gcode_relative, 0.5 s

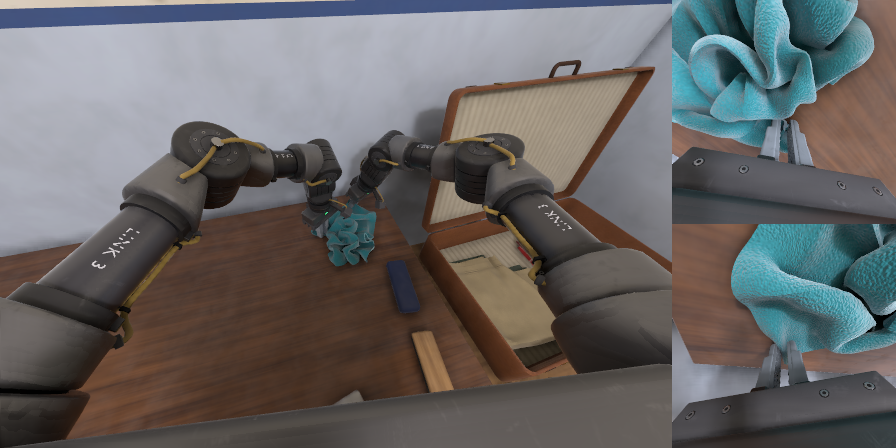R 723 -132 138, 30 23 -92, -61 79 0, 11. L 595 -9 141, 1 -1 -100, -69 72 -1, 11. Base. Head -6 49. Camera 126 -7 710, 66 -7 -75, -10 -100 0

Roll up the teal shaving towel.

T1 G91 G1 X-1.9 Y2.9 Z0.0 A0.0 B-0.3 C-0.2 S0.5
T2 G91 G1 X3.1 Y-3.4 Z0.0 A0.0 B-0.3 C0.0 S7.4
